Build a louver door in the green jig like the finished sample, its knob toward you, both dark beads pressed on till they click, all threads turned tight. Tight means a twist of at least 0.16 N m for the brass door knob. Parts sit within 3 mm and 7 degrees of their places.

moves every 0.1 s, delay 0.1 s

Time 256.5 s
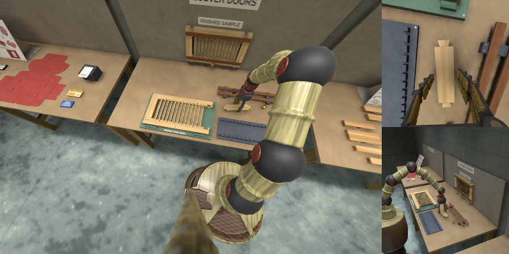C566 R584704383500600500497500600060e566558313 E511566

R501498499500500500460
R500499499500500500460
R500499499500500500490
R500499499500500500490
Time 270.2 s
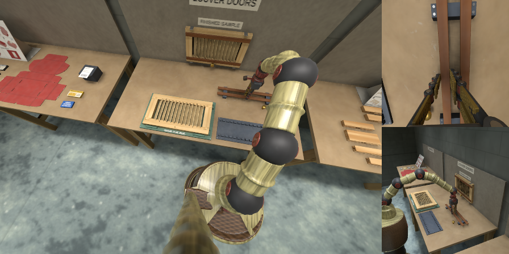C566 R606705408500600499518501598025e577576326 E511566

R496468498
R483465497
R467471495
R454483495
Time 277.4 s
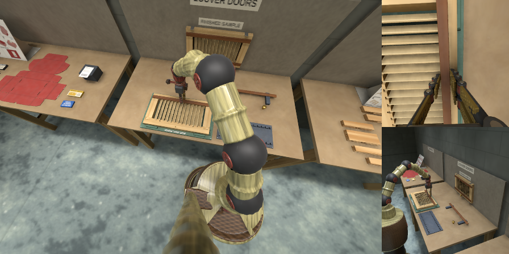C566 R480700395500600500518500598025e514567318 E511566

hold
hold
hold
R500496499
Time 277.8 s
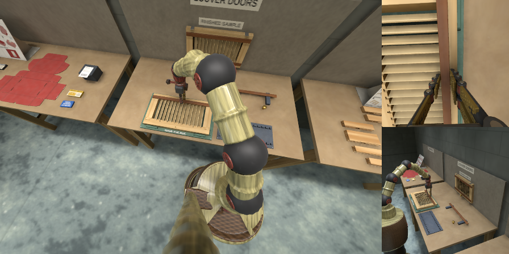C566 R480700394500600500518500598025e514566316 E511566

R500497499500500500510
R501497499500500500509
R501497499
hold
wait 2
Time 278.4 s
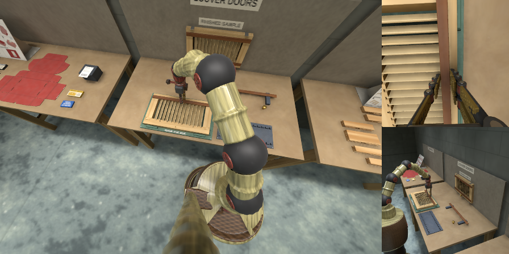C566 R480700394500600499518500598025e514566317 E511566

hold
hold
hold
R501499498
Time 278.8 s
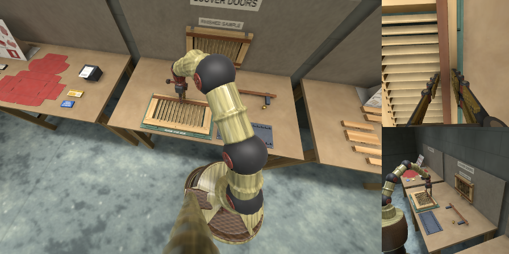C566 R480699394500600500518500598034e514566317 E511566

hold
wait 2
R501495499
R501490499
R502479499
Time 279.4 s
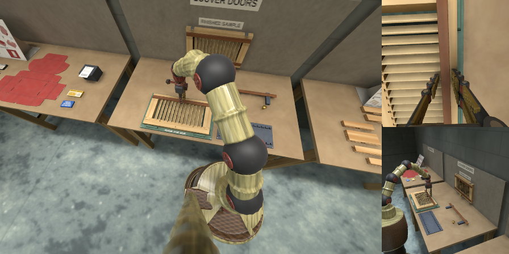C566 R480699394500600499518500598034e514566317 E511566

R507471499
R521471502
R536478505500500500508
R547488508
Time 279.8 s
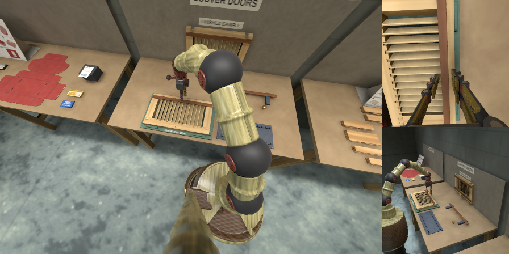C566 R484689395500600500518500598034e518561314 E511566

R552495509
R553498509
R552497509
R552497508
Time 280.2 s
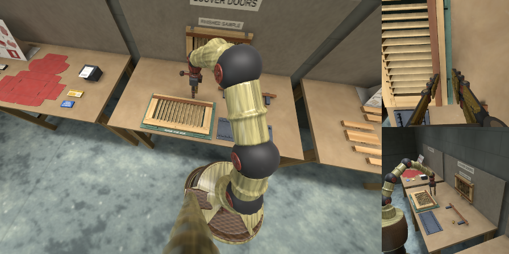C566 R505687399500600499518501598037e528558314 E511566

R552497508
R553498508
R553498509
R552498509
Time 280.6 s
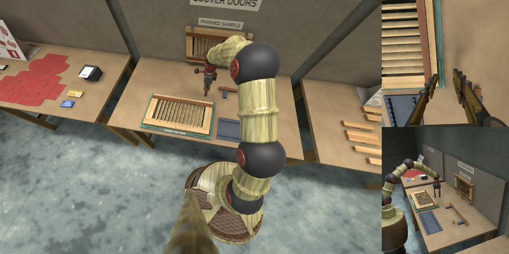C566 R527686403500600499518501598042e538558316 E511566

R552497509
R552498508
R553498508
R553498508
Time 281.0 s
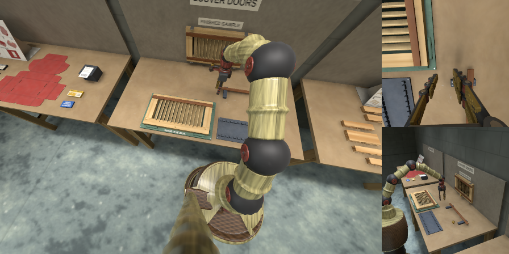C566 R550686408500600499518501598042e548560319 E511566

R553498508
R552498508
R552498509
R552498509
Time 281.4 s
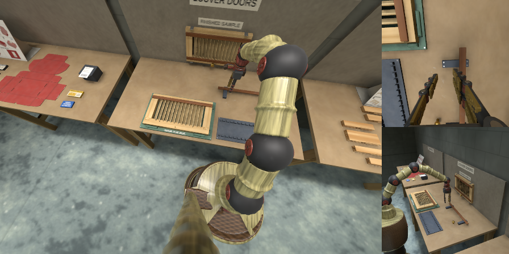C566 R572686412500600499518501598042e559564322 E511566

R552498508
R553498508501500500500
R552498508
R550500507
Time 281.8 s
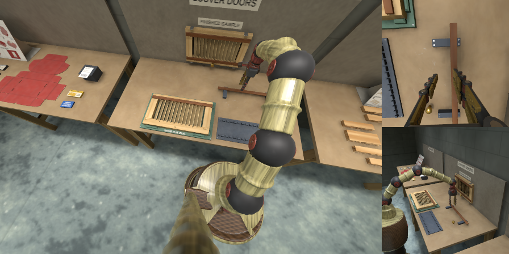C566 R594686417499600499518501598042e570570325 E511566

R544504507
R530512504
R516517502
R506513500
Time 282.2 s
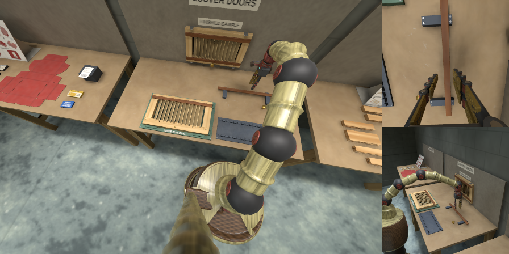C566 R612689420499600499518501598042e579579328 E511566

R500506499
hold
R499499499
hold
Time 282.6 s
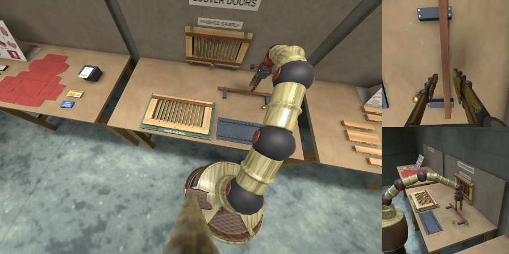C566 R614693420500600500518500598042e580581329 E511566

hold
hold
R499498498
R499499498
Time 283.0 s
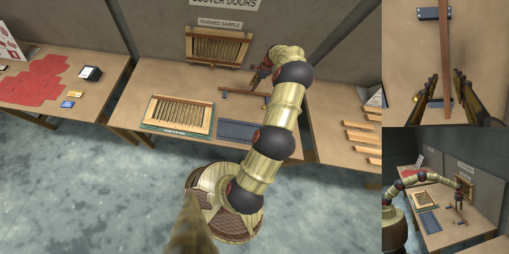C566 R614693420500600500518500598042e580581329 E511566

R499502499
R499509500
R499518500
R499522499
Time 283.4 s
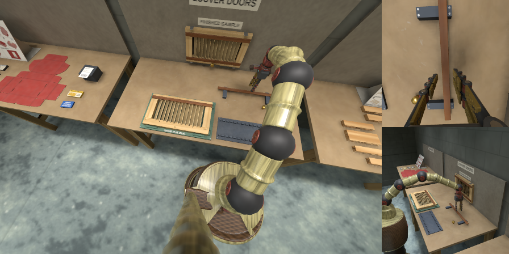C566 R614695421500600500518500598042e580582330 E511566

R499521499
R499515499500500499460
R499508499501500499460
R499502499501500500460
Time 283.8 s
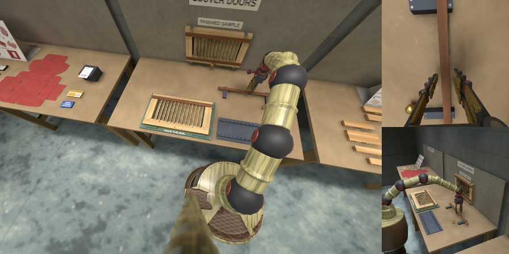C566 R614705421500600499518501598042e581587332 E511566

R500499498
hold
R500499499500500500462
hold
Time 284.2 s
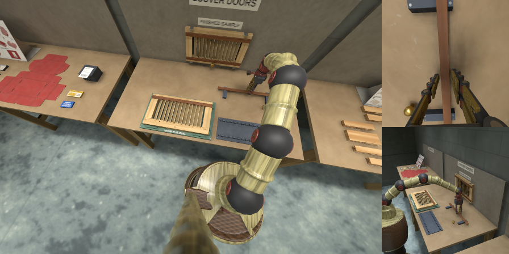C566 R614706421500600500518500598030e581587332 E511566

hold
hold
hold
hold
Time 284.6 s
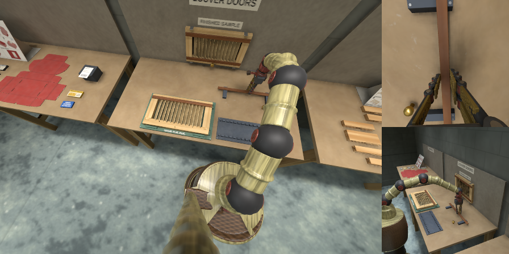C566 R614706421500600500518500598025e581588332 E511566

hold
hold
hold
R498499499
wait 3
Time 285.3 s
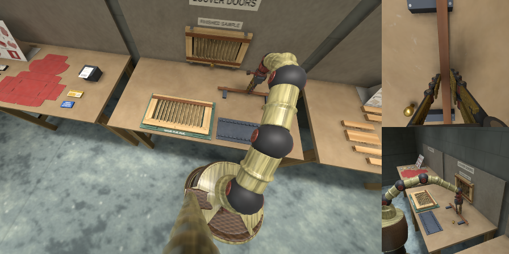C566 R614706421500600500518500598025e581588332 E511566

R499495498
R499490498
R500479499
R497469497
R486465491
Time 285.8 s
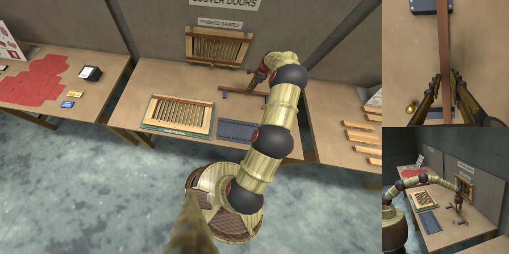C566 R614702420500600500518500598025e580585331 E511566

R473470485
R462481479
R455492476
R453498475
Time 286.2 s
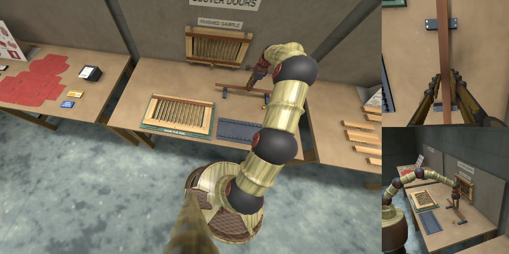C566 R603690415500600501518499598025e574572325 E511566

R453498475
R454497474
R454497473
R454497474
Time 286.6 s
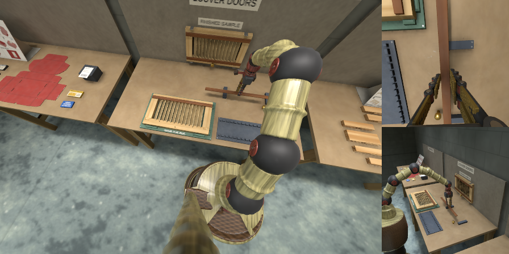C566 R584690404501600501518499598025e564562318 E511566

R454497474
R454497474
R454497474
R454498474
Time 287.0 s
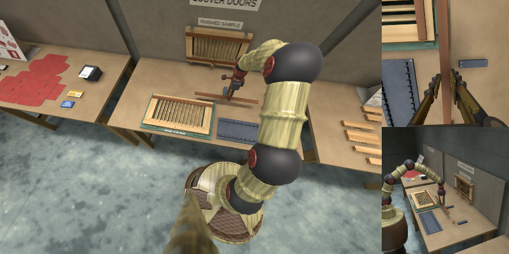C566 R563690393501600501518499598025e554555310 E511566

R454498474
R454497474
R455497474
R455497474
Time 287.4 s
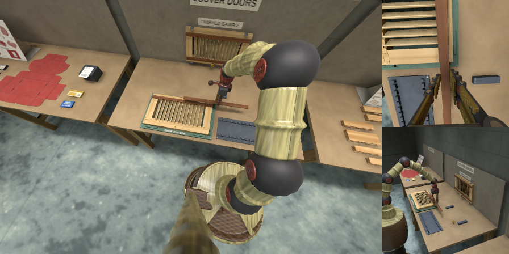C566 R543689382501600500518499598025e545550303 E511566

R454497474
R454497474
R454497474
R454497474
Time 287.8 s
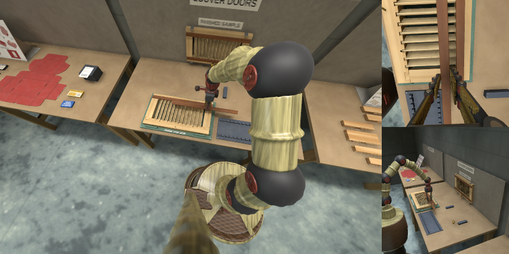C566 R523689371501600501518499598025e537546297 E511566

R454498474
R454497474
R454497475
R454497475
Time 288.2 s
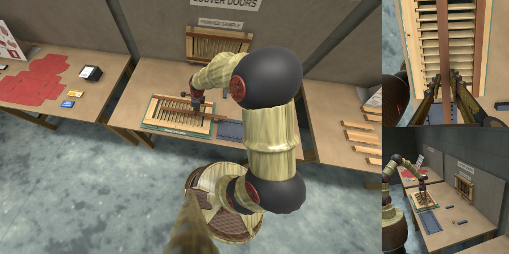C566 R503689360501600501518499598025e529544291 E511566

R455498474
R458500476
R463504479
R475511486
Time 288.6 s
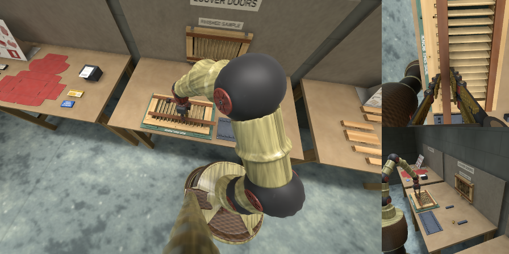C566 R484689350501600501518499598025e521544286 E511566

R487516492
R496514497
R499506499
R500500499500500501500
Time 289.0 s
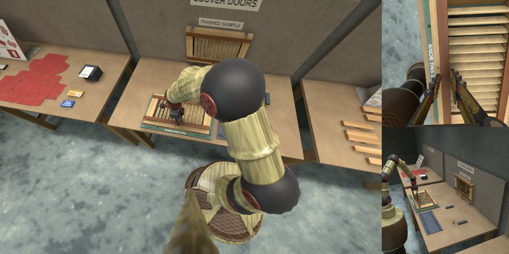C566 R477695346501600500518500598025e516547288 E511566

hold
hold
hold
hold
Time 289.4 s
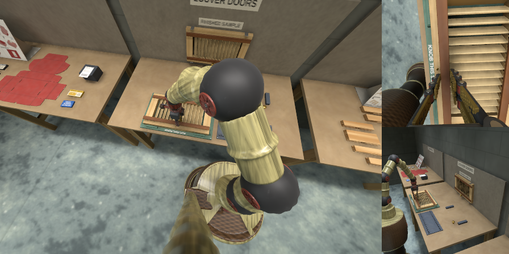C566 R476695346500600500518500598025e516547288 E511566

hold
R502498499
R503498499
hold
hold
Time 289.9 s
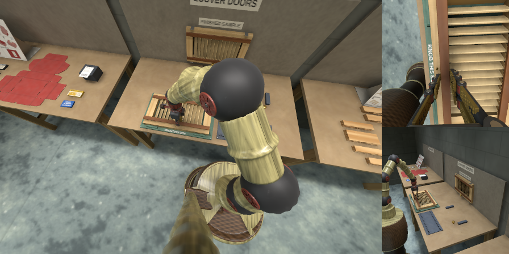C566 R477695346500600500518500598025e516547288 E511566

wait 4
R501499499
R502501498501500500500
R502503498
R501503499
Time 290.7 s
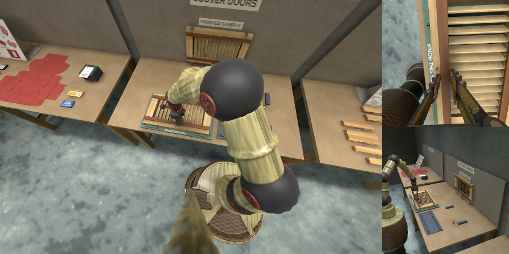C566 R477696346500600500518500598025e516547288 E511566

R500504499
R501504499
R501504499
R501502499
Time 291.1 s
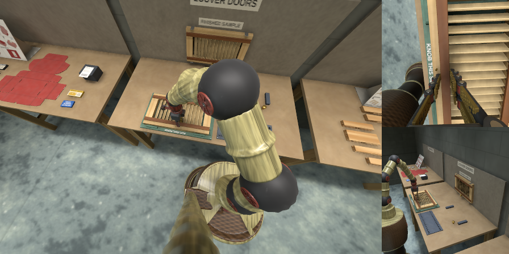C566 R477699346500600501518499598025e515548290 E511566

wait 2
R501501499
R501502499
R501504498
R501507498
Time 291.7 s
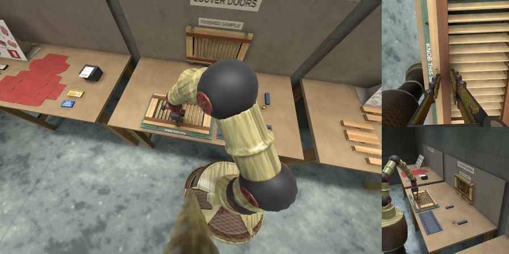C566 R477699346500600500518500598025e514549291 E511566

R501509499
R501511499
R501512499
hold
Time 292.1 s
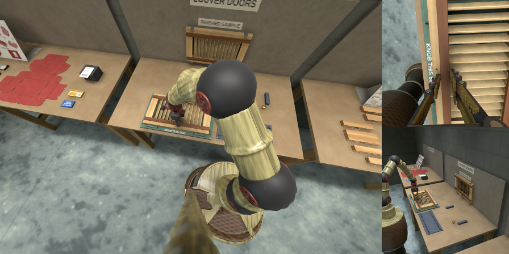C566 R476700347500600501518499598025e513550292 E511566

R501511499
hold
hold
R501508499
R501506499
